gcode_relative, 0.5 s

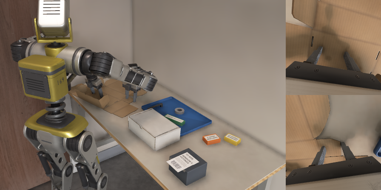R 495 -152 15, 2 8 -100, -25 -97 -8, 50. L 468 76 17, 23 -8 -97, -32 -95 0, 70. Base. Camera -962 -825 865, 82 33 -46, 38 -93 1

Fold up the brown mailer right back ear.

T1 G91 G1 X0.6 Y8.8 Z9.5 A-2.8 B-11.5 C-0.9 S50.1
T2 G91 G1 X0.0 Y0.0 Z0.0 A0.0 B0.0 C0.0 S70.0
